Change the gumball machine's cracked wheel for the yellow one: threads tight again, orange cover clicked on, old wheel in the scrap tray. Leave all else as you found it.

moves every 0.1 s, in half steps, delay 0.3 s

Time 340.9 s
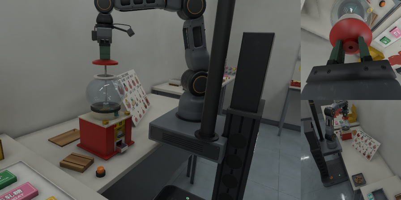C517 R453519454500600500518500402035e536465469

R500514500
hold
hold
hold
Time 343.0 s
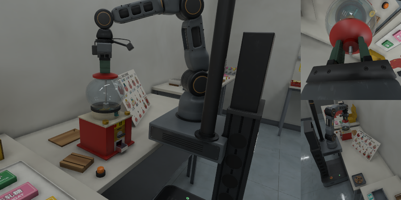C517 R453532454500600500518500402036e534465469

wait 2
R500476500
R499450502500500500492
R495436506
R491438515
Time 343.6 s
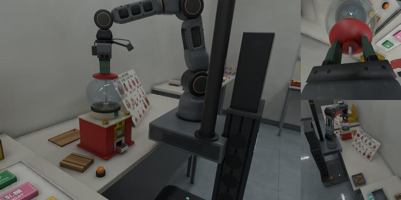C517 R453532453500600500518500402050e534465469

R475456542
R460484568
R450518583
R450544583
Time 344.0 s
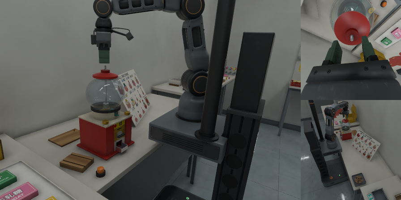C517 R452521455500600500518500402050e535465469

R457566575
R463582567
R469594557
R473600548
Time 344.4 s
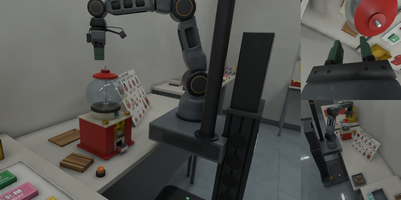C517 R443522471500600500518500402042e527467472

R478608538
R483610532499498502500
R486612525
R490612520
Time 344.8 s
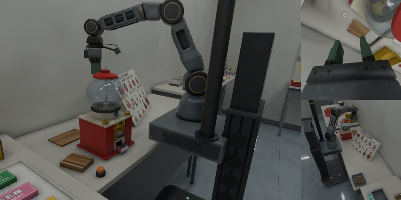C517 R435541483500600500518500402042e517471475

R493612515
R496612512
R495612509
R498610506
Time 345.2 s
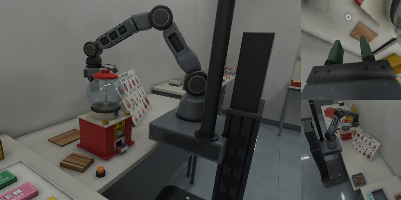C517 R432564489500600499519499402042e507477478

R499608504
R500600503
R500578500
R501554498
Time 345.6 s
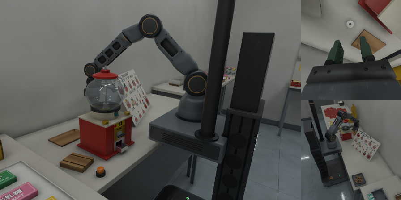C517 R431588491500600500519500402042e496486481

R501528498
hold
hold
hold
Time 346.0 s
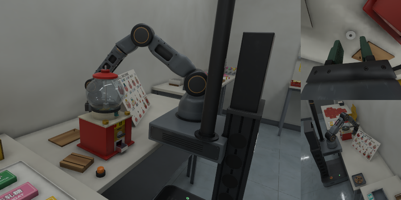C517 R431606491500600500519500402042e489495482

R499514502
R499528502
R500532500
R500528500
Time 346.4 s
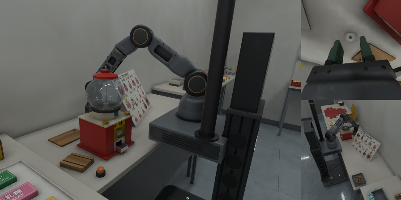C517 R431607491500600500519500402042e488496482

R500524500
R500520500
R500510500
hold
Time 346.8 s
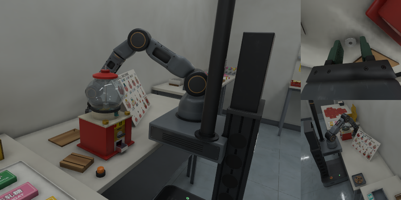C517 R431613491500600500519500402042e486500482

R500500500
R500500500500500500460
R500500500500500500460
R500500500500500500460
R500500500500500500464
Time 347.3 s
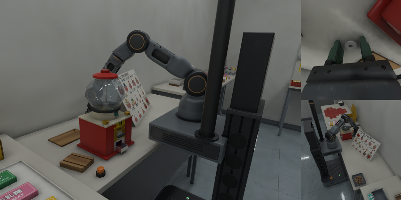C517 R430616491500600500519500402042e485501483

hold
hold
R500490500
R500470500
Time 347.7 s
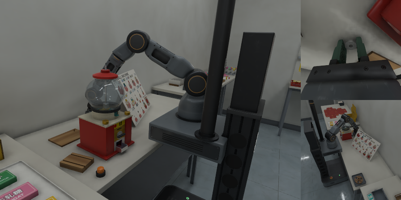C517 R430616491500600500519500402027e485502483

R500454500
R500452500
R500464500
hold
hold
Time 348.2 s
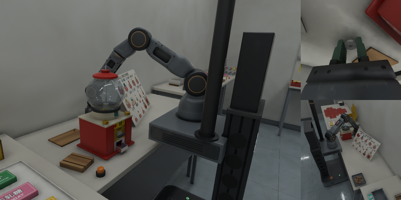C517 R430610491500600500519500402027e487498482

hold
hold
R500476500
R500450500
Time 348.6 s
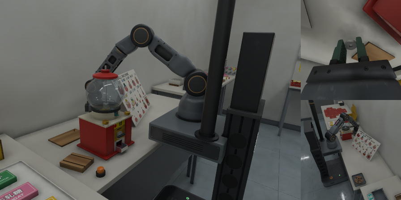C517 R431606491500600500519500402027e489495482

R500422500
R501406498
R502394494
R503392492
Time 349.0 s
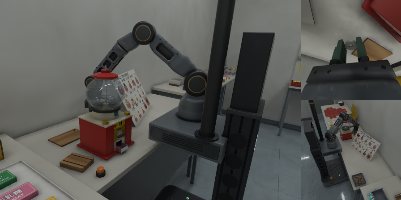C517 R431599491500600500519500402027e491492482

R505392491
R506392489
R509392485
R512394481
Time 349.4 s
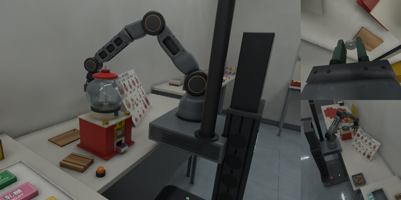C517 R431576490499600500519500402027e501482480

R513394477
R515396471
R519400466
R524404460
